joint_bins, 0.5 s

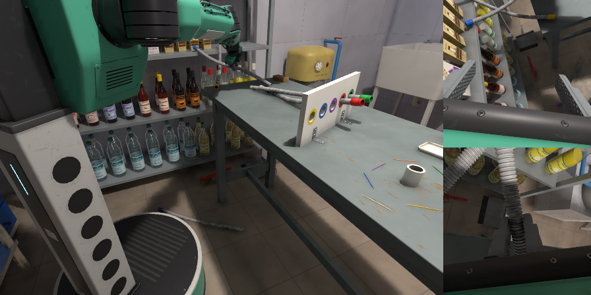R joints 86 -1 -114 24 -77 37 128, 941 -59 882, 62 18 -77, 78 -24 57, 18. L joints 65 65 -22 113 -87 88 -28, 560 345 1221, 58 -45 -68, -81 -43 -40, 110. Torso joints 597. Camera -357 -623 1148, 77 40 -50, 44 -90 -3

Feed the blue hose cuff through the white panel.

128 128 128 128 128 128 128 1 128 128 128 128 128 128 128 255 128
